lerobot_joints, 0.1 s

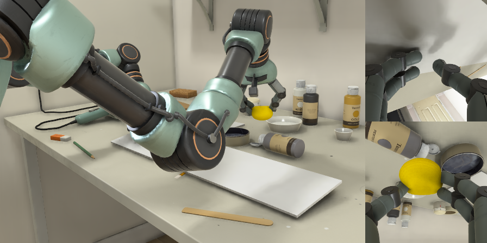R joints 39 21 88 -153 95 75, 676 -341 115, 53 11 -84, -27 96 -5, 37, tips 0 -31 146, 12 24 147, -12 22 147. L joints 62 -18 29 29 -102 107, 581 -80 42, -33 -53 -78, 4 -84 55, 14, tips 0 17 145, 12 -13 145, -12 -16 147. Torso joints 546. Camera -271 -660 340, 84 48 -25, 48 -87 -4
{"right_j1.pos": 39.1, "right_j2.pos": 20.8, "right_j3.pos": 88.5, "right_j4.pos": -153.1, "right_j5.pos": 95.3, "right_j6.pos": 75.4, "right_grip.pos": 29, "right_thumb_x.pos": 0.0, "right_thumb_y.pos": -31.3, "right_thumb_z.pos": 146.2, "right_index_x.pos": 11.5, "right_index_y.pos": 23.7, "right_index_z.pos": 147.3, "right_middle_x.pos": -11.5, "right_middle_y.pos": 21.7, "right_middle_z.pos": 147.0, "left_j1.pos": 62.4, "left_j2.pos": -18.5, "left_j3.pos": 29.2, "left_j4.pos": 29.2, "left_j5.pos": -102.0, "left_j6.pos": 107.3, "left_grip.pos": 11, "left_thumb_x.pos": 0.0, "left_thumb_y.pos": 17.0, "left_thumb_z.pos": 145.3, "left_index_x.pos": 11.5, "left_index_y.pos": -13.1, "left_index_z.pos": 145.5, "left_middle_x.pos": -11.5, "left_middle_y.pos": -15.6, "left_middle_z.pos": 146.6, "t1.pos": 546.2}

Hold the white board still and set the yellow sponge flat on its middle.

{"right_j1.pos": 30.6, "right_j2.pos": 22.6, "right_j3.pos": 102.9, "right_j4.pos": -149.0, "right_j5.pos": 98.5, "right_j6.pos": 77.5, "right_grip.pos": 17, "right_thumb_x.pos": 0.0, "right_thumb_y.pos": -27.3, "right_thumb_z.pos": 145.6, "right_index_x.pos": 11.5, "right_index_y.pos": 19.8, "right_index_z.pos": 146.8, "right_middle_x.pos": -11.5, "right_middle_y.pos": 20.3, "right_middle_z.pos": 146.7, "left_j1.pos": 62.6, "left_j2.pos": -18.4, "left_j3.pos": 28.0, "left_j4.pos": 29.3, "left_j5.pos": -101.4, "left_j6.pos": 107.0, "left_grip.pos": 18, "left_thumb_x.pos": 0.0, "left_thumb_y.pos": 16.9, "left_thumb_z.pos": 145.4, "left_index_x.pos": 11.5, "left_index_y.pos": -30.1, "left_index_z.pos": 150.5, "left_middle_x.pos": -11.5, "left_middle_y.pos": -15.5, "left_middle_z.pos": 146.6, "t1.pos": 545.9}
